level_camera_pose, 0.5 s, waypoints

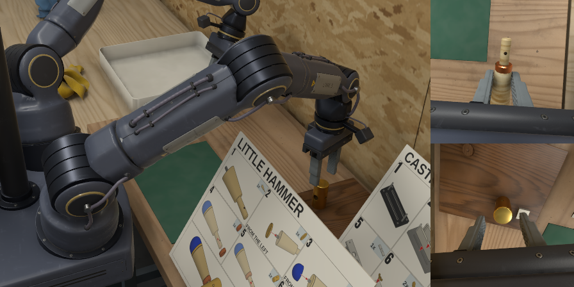R 248 820 1090, 0 100 0, -71 0 -70, 51. L 3 784 1416, -35 89 -28, -40 13 91, 26. Base. Camera 917, 1 56 83, 100 -2 0
R562705522500600500429500430051 L501696604465589472460513591026 B500500500

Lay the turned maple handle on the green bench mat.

R562705523499600500428500430051 L508695617466594501505501600000
